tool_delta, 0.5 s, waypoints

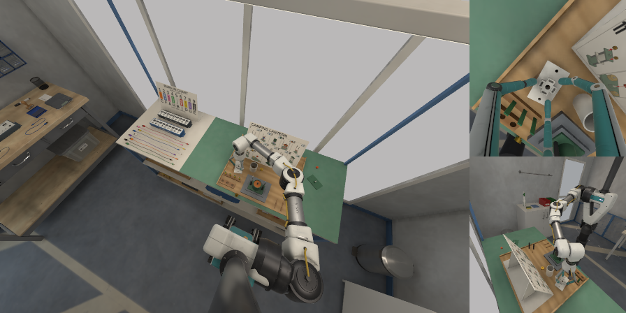R 30 1088 514, 0 100 0, 99 0 -15, 54, tips 0 -33 200, 29 16 200, -29 17 200. Base. Camera 1136, 0 88 48, 100 0 0

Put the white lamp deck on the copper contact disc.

R499500515500500500497t500503500i497499500m503498500 B500500500
